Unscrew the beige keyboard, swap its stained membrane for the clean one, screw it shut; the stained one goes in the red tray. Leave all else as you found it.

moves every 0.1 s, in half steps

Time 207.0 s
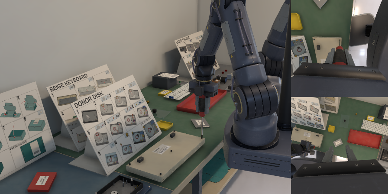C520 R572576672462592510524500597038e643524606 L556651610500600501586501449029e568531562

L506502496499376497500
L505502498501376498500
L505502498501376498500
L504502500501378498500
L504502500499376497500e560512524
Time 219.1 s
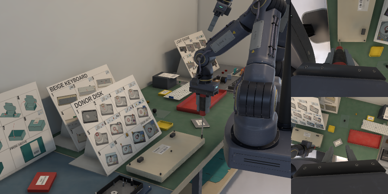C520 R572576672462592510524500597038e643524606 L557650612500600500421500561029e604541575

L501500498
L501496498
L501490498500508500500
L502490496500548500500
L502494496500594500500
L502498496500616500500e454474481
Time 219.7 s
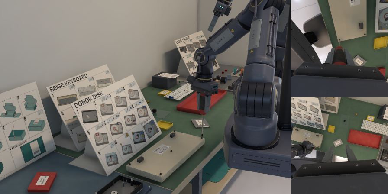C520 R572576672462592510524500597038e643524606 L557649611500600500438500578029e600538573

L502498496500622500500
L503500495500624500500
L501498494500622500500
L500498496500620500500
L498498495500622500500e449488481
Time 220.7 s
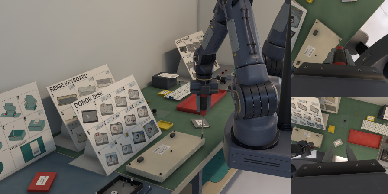C520 R572576672462592510524500597038e643524606 L557649610500600500599500488029e571530562

L496498498500620500500
L498498499500620500500
L498498499502620501500
L500498500502624501500
L500500500500622500500e458510491
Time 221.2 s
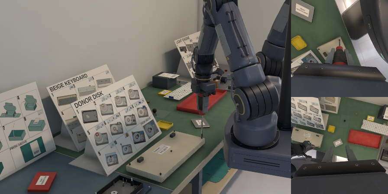C520 R572576672462592510524500597038e643524606 L556649610500600501533501406029e558532558

L501500503500622500500
L501498503500620500500
L502498501500622500500
L503500499500614500500
L503504499502570501500
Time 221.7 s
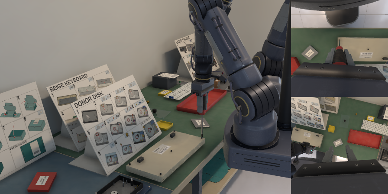C520 R572576672462592510524500597038e643524606 L556649611500600500431500427029e546536556

L501508498502518501500
L502508496500454500500
L500504496498406499500e539486512
L501502494498384499500
L503502495500378500500
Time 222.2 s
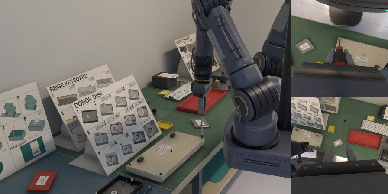C520 R572576672462592510524500597038e643524606 L556650611500600500458501409029e551535558

L503502493500374500500
L503502495498374499500
L504502495499376497500e551490518
L504502495500378500500
L506502496500376500500
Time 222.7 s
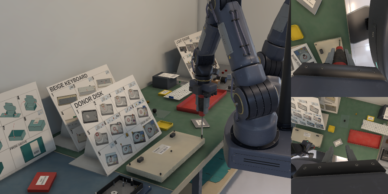C520 R572576672462592510524500597038e643524606 L556650610500600501572501431029e565531561

L506502496501376498500
L504502495501374498500
L505502498499378497500
L504502500498376499500e558506523
L504502500500376500500
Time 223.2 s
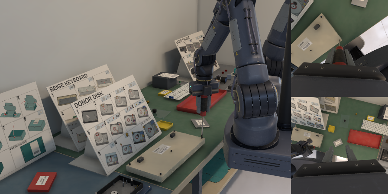C520 R572576672462592510524500597038e643524606 L557650610500600500597500524029e578531565

L504502500500376500500
L504502500501376498500
L502502501501376498500e560516524
L502502501500376500500
L502502501500374500500
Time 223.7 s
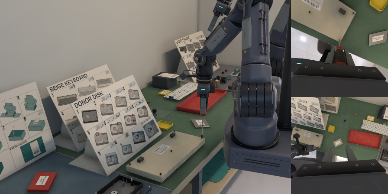C520 R572576672462592510524500597038e643524606 L557650611500600500510500599029e593535571

L500502500500374500500
L500502500500374500500
L500502500500384500500
L500502500500426500500e536524517
L501500498500470500500
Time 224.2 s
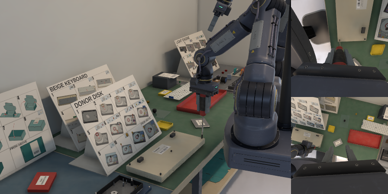C520 R572576672462592510524500597038e643524606 L557650612500600500423500563029e605541576

hold
hold
hold
Le486492498
L499502497e473484492
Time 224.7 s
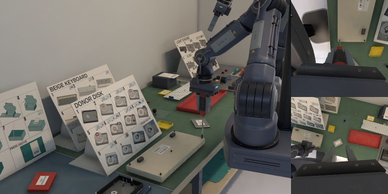C520 R572576672462592510524500597038e643524606 L557650612500600500421500561029e605541575

L499500497e468482489
L501490498e480486486
L500478500502502501500
L500462504506512505500e499476469
R500502496500498500500 L499452513510528511500e494466451
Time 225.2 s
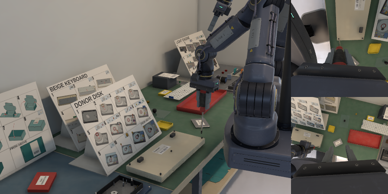C520 R572576672462592510524500597038e643524606 L557645613497600503425496566029e601536570

R493522486502480505500 L499452530520546518500
R485546475501460512500 L498458547527560522500
R482562467499440515500 L500464555533568520500
R481568465498428519500 L502468556534570516500
R482568463497422521500e501496569 L503472554537570511500
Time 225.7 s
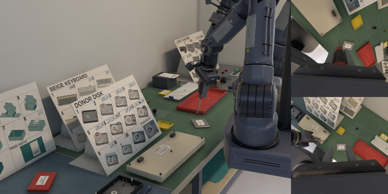C520 R568590665451586488477500597038e648524614 L557635626491594534475465590029e593528557

R485566462494422522500e481494577 L508474554539568507500
R487564463492424518500e465496588 L508472554539566503500e368496467
R489560466489426515500e452502592 L508472553535562496500e374512476
R492566465487426514500 L511474552531558495500e379524485
R496570465485426513500 L511476547528548493500e393530492
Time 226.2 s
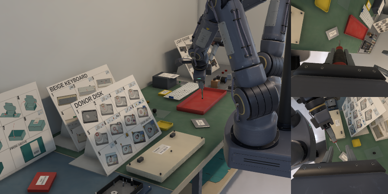C520 R564608657461575447420501560038e638524638 L559629640518579559524438575029e561528550

R496564465489444510500 L509484528519530493500e433524497
R493560463493464506500 L505492509e470512497
R489556453496482503500
R482560443
R483550452 L501498498
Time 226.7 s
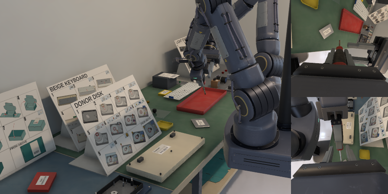C520 R561625645473570434408500539038e626528653 L560627643526574562529433569029e552531549

R488534465500502500462
R493516481
R497504492502500501500
hold
hold
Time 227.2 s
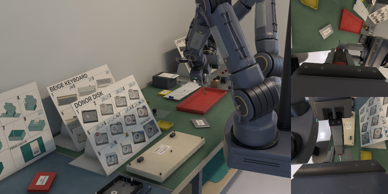C520 R560628642472571435408500539027e623529655 L560627643526574562529433569029e552531550

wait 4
R502498496
hold
hold
R500498496 L502500496500500500519
hold
hold
hold
L501498498
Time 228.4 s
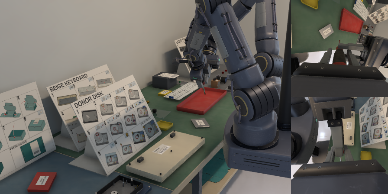C520 R559628642472571435408500539027e623529655 L560627643526574562529433569048e552531549

hold
R503498499
R509518513 L493478481
R518542533 L486454458
R519558535505490498500 L479436441499500502500
R515562525513478495500 L472428432498500504500
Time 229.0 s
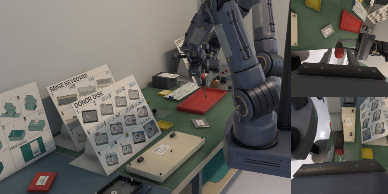C520 R562636647474572435407500536027e620533661 L557619636525575561529433569048e556527540

R505566503526460492500 L468432418494500508500
R497568479537446493500 L464444403490500513500
R489564466541438497500 L458450392488500516500
R487560463544434501500 L452452380487500518500
R483556466545434508500 L450456375486500520500
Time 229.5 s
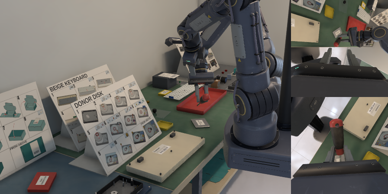C520 R561654643505590456401500488027e603537664 L547604611516582555536443574048e567523514

R482554467543434511500 L450460375484500521500
R480556466541434517500 L452462376483500523500
R478560467537436520500 L450462377482498525500
R480566473530444521500 L450464377482498525500
R484576482522454519500 L449462374482500525500
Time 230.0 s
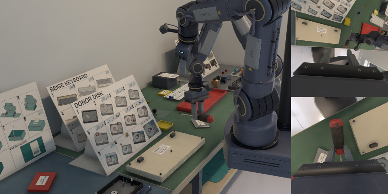C520 R555670635505600494424500435027e580540651 L533594579498590543545462581048e577528488

R492580489512472512500 L447462373482500525500
R499578497 L449464374482498525500e533534438
R502550501501498503500 L451464378483498523500e532534446
R504522502 L450462375483500523500e532532455
L452462376484500521500e531528466
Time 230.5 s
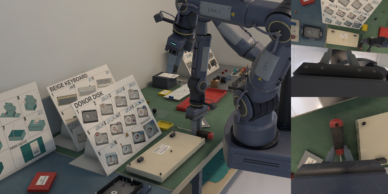C520 R554686634500600500433500426027e562550638 L521585549481593531550482585048e586538472

L451462378484500519500e529526472
L456466391486500516500
L467472414490500513500
L481480447494498508500
R502498501 L494492480
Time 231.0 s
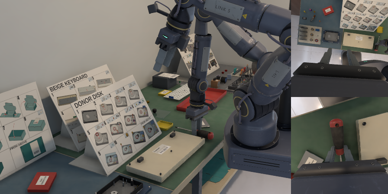C520 R554686634500600500433500426027e562550638 L509577520467592521551498586048e592543467

L501498498497500501500
hold
hold
hold
L504498502
L505496504
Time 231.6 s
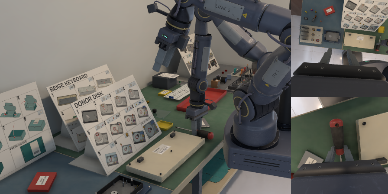C520 R554686634500600500433500426027e562550638 L509577520467592520551500586048e592542467

hold
L503498504
hold
hold
R504500502
R504504502
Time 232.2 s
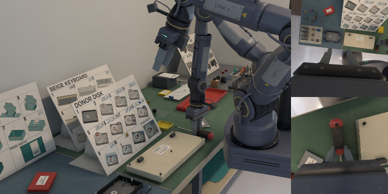C520 R554686634500600500433500426027e562550638 L509577521467592520551500586048e592542468

R502510501
R500510500
R502510501
R504510502 L504498500
R502498501
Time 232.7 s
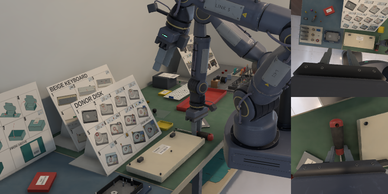C520 R554688634500600500433500426027e560551638 L509577521467592520551500586048e592542467

hold
R502500501
L502498501
hold
hold
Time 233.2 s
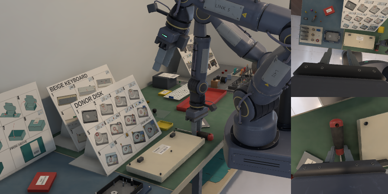C520 R554688634500600500433500426027e560551637 L509577521467592520551500586048e592542468

R502498501500500500511 L497524516499500497494
R502494501 L492554532497500496500
R502472501 L485580546494502493500
R502446501500504500500 L481594555493502490500
R496428498500518500500 L481600560493502490500
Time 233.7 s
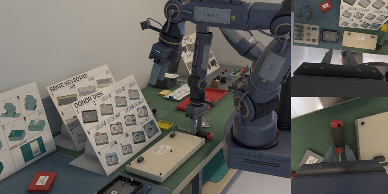C520 R554682634500600500432500427038e566546640 L505592530472595517552500585042e586536475

R488422492500534500485 L481604560493502490500
R471434482500554500500 L481606560493502488500
R455456474500568500500 L480604557493500488500
R445472467500576500500 L478604556493500488500
R443482467500580500500 L478606556493502488500
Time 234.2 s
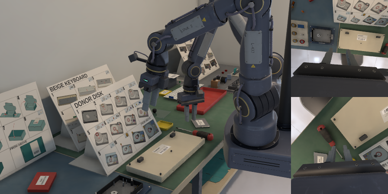C520 R546668630500600500407500462023e576538638 L500618544482598511553500585042e568524505

R445490467500580500500 L480606557493502488500
R445494467500580500500e473508445 L481606555492502489500
R443504467499576502500e465516442 L482606553493502490500
R446518468499572502500e458526447 L482608551494502489500
R464536479500558500500 L484610548494502489500
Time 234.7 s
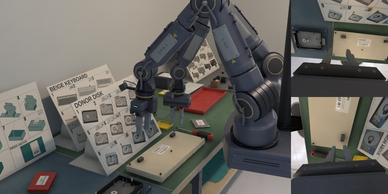C520 R529668620500600500408500539023e568541625 L494649559495600503554500584042e544531536

R481546489500538500500 L487604542495502491500
R493534497500518500500 L492588527496502494500
R500514500 L498570514
R503502499 L502540505500500500500
L502516501
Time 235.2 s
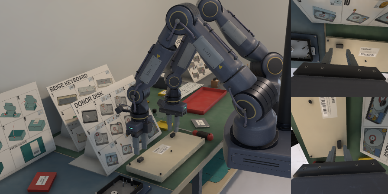C520 R526675619501600500417501555023e562546621 L492670566500600500555500583042e530545549

L500502500
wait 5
L501498498
hold
hold
hold
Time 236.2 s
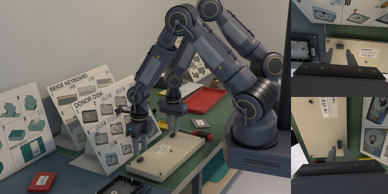C520 R527675619501600500416500555023e561546621 L491671565500600500555500583042e529546549

L502520501
L499540502
L499548502
L499538502
L502520501
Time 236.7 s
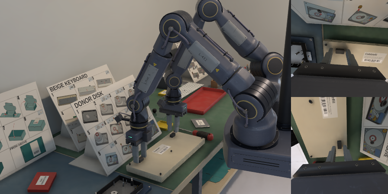C520 R527675619501600500416500555023e561546621 L491680566500600500555500583042e524552552

hold
hold
L503498499500500500460
L503498499500500500460
L503500499500500500460
hold
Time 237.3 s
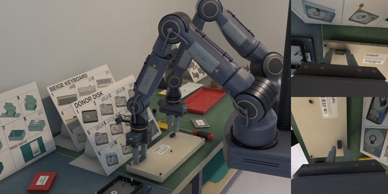C520 R527675619501600500416500555023e561546621 L491681566500600500555500583033e524552552

L502498501500500500460
hold
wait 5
L501494498
L503490499501500498500
L502486501
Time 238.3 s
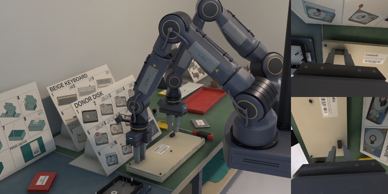C520 R527675619501600500416500555023e561546621 L491681566500600500555500583027e524552552

L502484501
L502478501e510488498
L503472499e512486497
L504480500
L503492499501500498500
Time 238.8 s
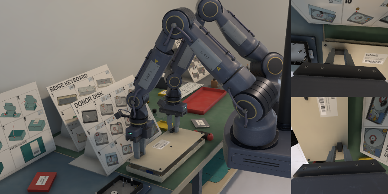C520 R527675619501600500416500555023e561546621 L491676566500600500555500583027e527549551

L502498501
hold
hold
hold
R505466504
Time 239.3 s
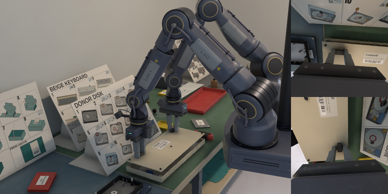C520 R527675619501600500416501555023e562546621 L491676566501600500555500583027e527549551

R510432511 L503494499
R526420534 L502474496
R543424560 L500454491
R548432571500502500500 L498442477
R543450560 L496442461
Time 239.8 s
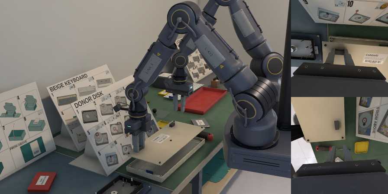C520 R535655632500600500417500556023e579533630 L490666562501600500556499583027e530544547

R516488518 L492438441
R484524477 L487432423
R467544452502500501500 L482426406
R465548448 L483426395501500498500
R471550453 L485426391
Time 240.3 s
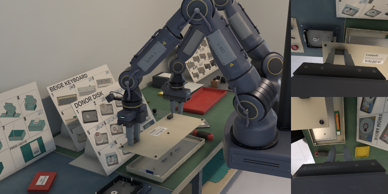C520 R530663624500600501417500556023e573537627 L486648539501600501556499583027e538534529

R478552463 L485426387
R483550474 L482430388
R490546484 L481432390
R497532492 L482432388
R501514498 L483430386
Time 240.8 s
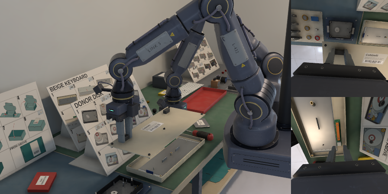C520 R526674619500600501417500556023e562546622 L481631512501600501556499583027e547530513

R502502501 L483432386
L482434388e498504481
L481432385e490508484
L482434388e481514484
L483436390e474520481
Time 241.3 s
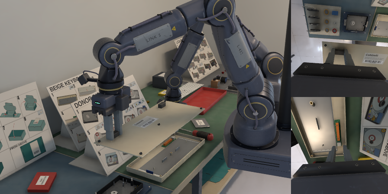C520 R526675619500600501417500556023e562546622 L475612478501600501556499583027e545531506

L485438396e467526480
L488448413
L490460436
L496476467
hold
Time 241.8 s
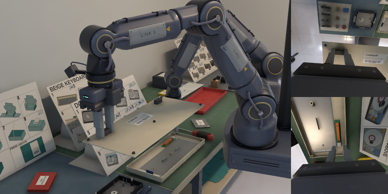C520 R526675619500600501417500556023e562546622 L472602460501600501556499583027e538537501

L504496502
hold
hold
R504520500
R504540500
R504546502
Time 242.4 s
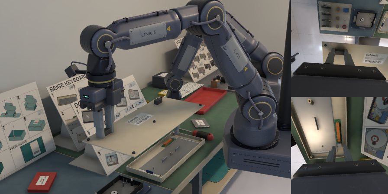C520 R527678619500600501417500556023e559549621 L472602460501600500556499583027e538537501

R504538502
R504520502
R502506501
hold
R502498501498502499477
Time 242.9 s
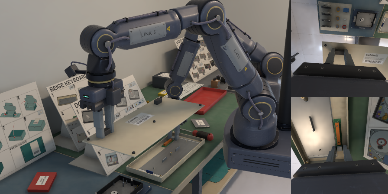C520 R527685619500600501417500556023e556553621 L472602460501600500556499583027e538537501

hold
hold
hold
hold
hold
R504498502
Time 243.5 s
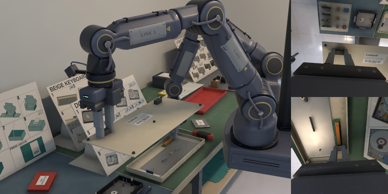C520 R527684619500600500417500556013e556553622 L472602460501600500556499583027e538537501

R504490502
R502482501e509488491
R502478501e511486492
R502478501
R504472502
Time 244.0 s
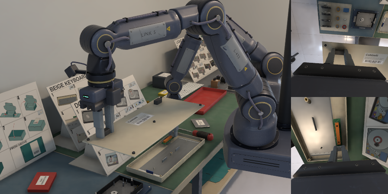C520 R527680619500600500417500556013e558550621 L472602460501600500556499583027e538537501

R504468502
R502476501
hold
hold
hold
hold
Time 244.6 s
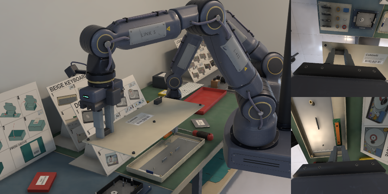C520 R527676619500600500417500556013e561547621 L472602460501600500556499583027e538537501

R507480503
R514464507
R526460515
R538468522500498500500
R545474528
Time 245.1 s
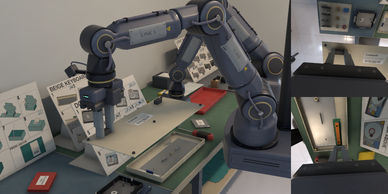C520 R531669622500600500417500556013e568540624 L472602460501600500556499583027e538537501

R548480529
R554484532
R560488537
R565490541
R567492540
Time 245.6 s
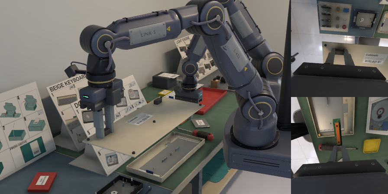C520 R546665631500600500417500556013e577534631 L472602460501600500556499583027e538537501

R569496541502500501500
R568498543502498501500
R570500544
R568500543
R571502542
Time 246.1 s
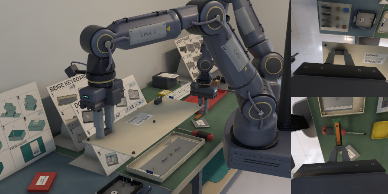C520 R564664642500600500416500555013e587531639 L472602460501600500556499583027e538537501

R569504541
R565508540
R563510540
R558514536
R554516532
